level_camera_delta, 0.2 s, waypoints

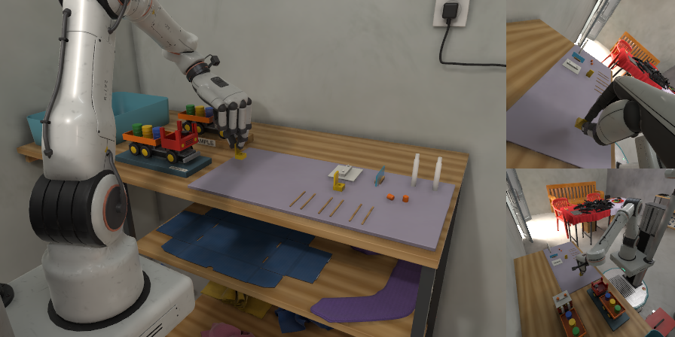R -58 372 1033, 7 100 -4, 80 -8 -59, 0, tips 22 57 176, 23 77 178, 10 64 89, -15 60 80, -31 59 72. Base. Camera 465, -1 40 92, 100 3 0

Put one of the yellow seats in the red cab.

R454476515500500502500t501513496i502487495m500500500r500500500l501500500 B500501500
